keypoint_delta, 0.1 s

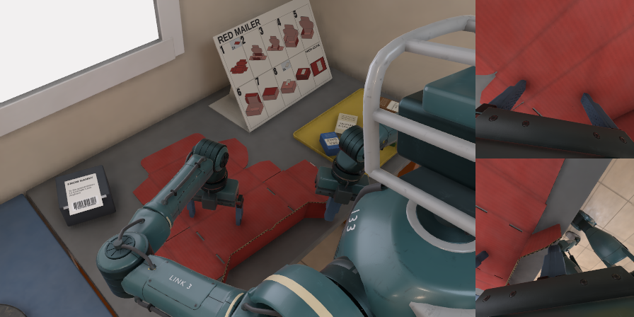R 211 785 622, -16 98 -11, 98 14 -13, 0. L -63 821 650, 0 100 1, 98 0 -21, 108. Base. Camera 836, -1 69 72, 100 1 0

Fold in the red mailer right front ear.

R496524509508503500508502505 L502520498501501495493498501
